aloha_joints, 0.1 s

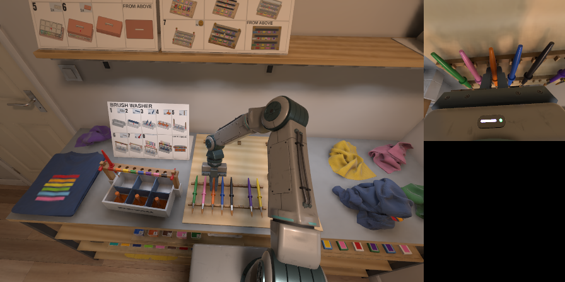R joints 8 64 37 98 -27 59 41, 445 166 28, -50 1 -87, -1 -100 0, 11. Torso joints 609. Base. Camera 4 154 802, 69 3 -72, 5 -100 0
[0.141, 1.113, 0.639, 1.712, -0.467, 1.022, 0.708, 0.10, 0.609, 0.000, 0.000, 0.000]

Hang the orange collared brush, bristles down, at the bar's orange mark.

[0.143, 1.095, 0.646, 1.721, -0.461, 1.026, 0.711, 0.00, 0.610, 0.000, 0.000, 0.000]
